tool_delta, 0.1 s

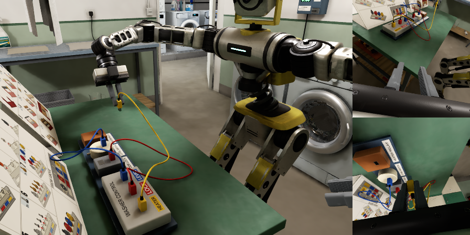R -201 318 838, 29 81 -51, 87 0 50, 13. L 270 302 354, -72 49 48, 56 0 83, 32. Base. Camera 461, 0 41 91, 100 1 0

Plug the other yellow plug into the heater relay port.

R503483503500500500487 L500500500 B500500500
